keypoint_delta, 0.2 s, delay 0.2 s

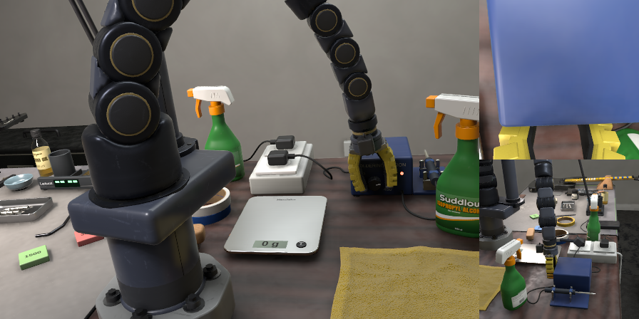R 188 333 724, 16 99 2, 96 -15 -24, 31. Camera 374, -5 34 94, 99 13 0

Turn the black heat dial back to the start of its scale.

R437530515630469469601424476
